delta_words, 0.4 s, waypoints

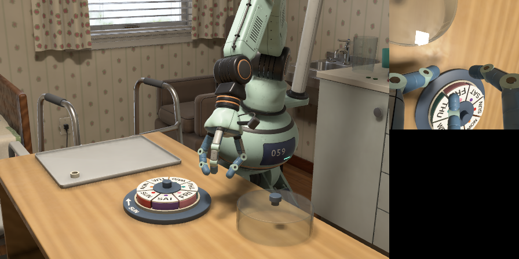R 52 442 1100, -17 86 -47, -94 -28 -18, 48, tips 0 -32 146, 28 16 146, -27 15 146. Base. Camera 556, 0 30 96, 100 0 0

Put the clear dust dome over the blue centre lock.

R right 87 near 36 tipaway 6 ccw 35 tipleft 14 open 1t500500500i500500500m499500500 B500500500
